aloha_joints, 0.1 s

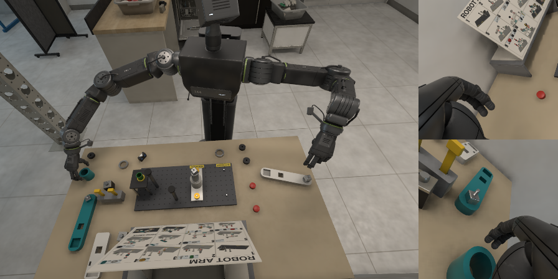R joints 55 70 -75 54 114 -36 -37, 530 -576 47, 0 0 -100, 100 9 0, 66, tips 12 0 104, 20 79 105, 6 78 105, -8 34 55, -18 33 50. L joints 116 102 -98 119 92 -71 3, 403 419 293, -1 0 -100, -96 27 1, 40, tips 13 -13 105, 20 -66 105, 5 -66 105, -9 -33 56, -18 -33 50. Torso joints 753. Base. Camera 814 158 899, -57 -15 -81, -21 98 -3
[2.022, 1.781, -1.715, 2.082, 1.610, -1.236, 0.048, 0.50, 0.013, -0.013, 0.105, 0.020, -0.066, 0.105, 0.005, -0.066, 0.105, -0.009, -0.033, 0.056, -0.018, -0.033, 0.050, 0.959, 1.217, -1.310, 0.946, 1.996, -0.626, -0.652, 0.82, 0.012, 0.000, 0.104, 0.020, 0.079, 0.105, 0.006, 0.078, 0.105, -0.008, 0.034, 0.055, -0.018, 0.033, 0.050, 0.753, 0.000, 0.000, 0.000]

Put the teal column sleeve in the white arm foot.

[2.022, 1.782, -1.715, 2.083, 1.610, -1.237, 0.048, 0.51, 0.013, -0.013, 0.105, 0.020, -0.066, 0.105, 0.005, -0.066, 0.105, -0.009, -0.033, 0.056, -0.017, -0.033, 0.049, 0.933, 1.199, -1.300, 0.922, 2.013, -0.610, -0.679, 0.82, 0.012, 0.000, 0.104, 0.020, 0.079, 0.105, 0.006, 0.079, 0.105, -0.009, 0.033, 0.055, -0.018, 0.032, 0.050, 0.753, 0.000, 0.000, 0.000]
